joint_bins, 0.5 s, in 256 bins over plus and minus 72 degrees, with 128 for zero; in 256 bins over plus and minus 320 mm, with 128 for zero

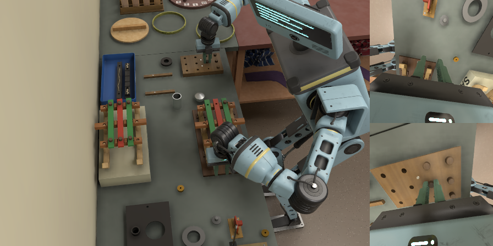R joints 92 82 -80 119 79 -78 -52, 391 -417 26, 0 -1 -100, -100 0 0, 13. L joints 115 64 -79 115 93 -98 -39, 454 322 168, 0 0 -100, 100 0 0, 28. Torso joints 394. Base. Camera 661 1140 1459, -6 -63 -77, -99 12 -2

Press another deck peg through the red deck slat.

135 131 136 132 137 115 128 1 128 128 128 128 128 128 128 65 128 128 128 128
